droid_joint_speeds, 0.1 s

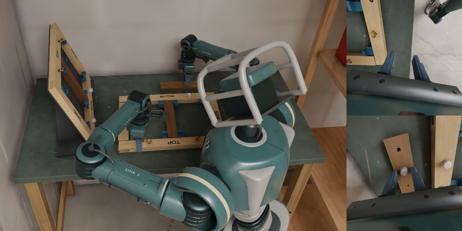R joints 80 54 -81 52 -95 87 135, 544 -500 41, 0 0 -100, -67 74 0, 32. L joints 98 17 -94 99 -83 87 -70, 414 10 117, -1 0 -100, -49 87 1, 40. Torso joints 385. Base. Camera -212 761 1149, 40 -62 -67, -82 -57 4

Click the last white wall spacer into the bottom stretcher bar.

[-0.03, -0.01, 0.00, -0.01, 0.00, -0.04, -0.01, 0.71, 0.00, 0.00, 0.00, 0.00, 0.00, 0.00, 0.00, 0.64, 0.000, 0.000, 0.000, 0.00]
